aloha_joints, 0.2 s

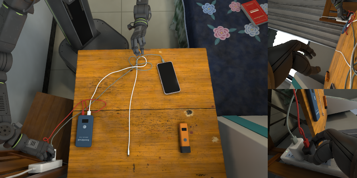R joints 1 59 13 63 97 -53 -100, 476 -621 667, 42 -32 -85, 69 72 7, 30, tips 14 18 105, 20 62 105, 6 61 105, -8 36 47, -19 35 43. L joints 14 29 -44 119 25 -15 -25, 473 -30 760, 75 -43 -50, -5 72 -69, 31, tips 13 -18 105, 20 -61 105, 5 -61 105, -8 -34 55, -18 -33 50. Torso joints 537. Base. Camera 760 -384 1551, -23 25 -94, 74 67 0
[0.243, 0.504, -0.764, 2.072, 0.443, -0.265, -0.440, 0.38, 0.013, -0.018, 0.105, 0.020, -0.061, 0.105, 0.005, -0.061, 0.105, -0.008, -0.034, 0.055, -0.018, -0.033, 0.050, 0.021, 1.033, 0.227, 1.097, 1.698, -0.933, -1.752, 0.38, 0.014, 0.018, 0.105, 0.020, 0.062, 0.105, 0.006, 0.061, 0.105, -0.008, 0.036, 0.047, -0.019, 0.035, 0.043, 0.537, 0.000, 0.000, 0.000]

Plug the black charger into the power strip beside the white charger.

[0.244, 0.503, -0.764, 2.071, 0.443, -0.266, -0.440, 0.38, 0.013, -0.018, 0.104, 0.020, -0.061, 0.105, 0.005, -0.061, 0.105, -0.009, -0.034, 0.055, -0.018, -0.033, 0.051, 0.079, 1.030, 0.199, 1.044, 1.695, -0.946, -1.780, 0.20, 0.010, 0.030, 0.102, 0.019, 0.056, 0.104, 0.006, 0.054, 0.103, -0.009, 0.036, 0.047, -0.019, 0.035, 0.043, 0.537, 0.000, 0.000, 0.000]
